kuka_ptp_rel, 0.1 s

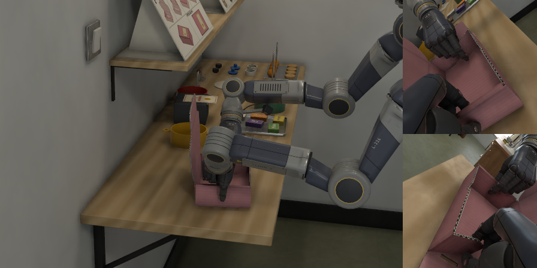R joints 19 43 -28 46 64 -89 -99, 534 -127 15, 3 15 -99, -12 98 14, 0, tips 15 44 121, 16 61 125, 7 44 66, -10 42 59, -21 39 55. L joints 2 31 -5 65 44 -86 -78, 524 69 33, 4 -10 -99, -16 98 -11, 0, tips 17 -40 122, 17 -57 123, 6 -47 63, -10 -43 56, -22 -42 51. Torso joints 599. Base. Camera 269 1590 799, 19 -91 -36, -98 -21 2

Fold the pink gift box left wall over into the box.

R: GRIP(3.1)
R: SET_ring({ring_x 0.0, ring_y -0.2, ring_z 1.1})
R: SET_little({little_x -0.5, little_y 0.3, little_z 1.5})
